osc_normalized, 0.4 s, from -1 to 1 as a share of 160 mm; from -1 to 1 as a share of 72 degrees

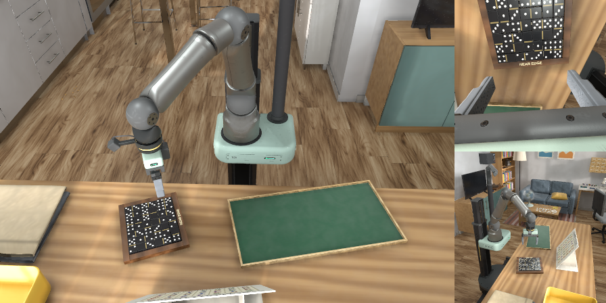R 489 -218 205, 0 0 -100, -94 -35 0, 100. Base. Camera 1161 41 912, -75 -7 -66, -7 100 -3

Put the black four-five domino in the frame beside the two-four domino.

[0.011, -0.003, 0.009, 0.000, 0.000, 0.000, -0.82, 0.000, 0.000, 0.000]
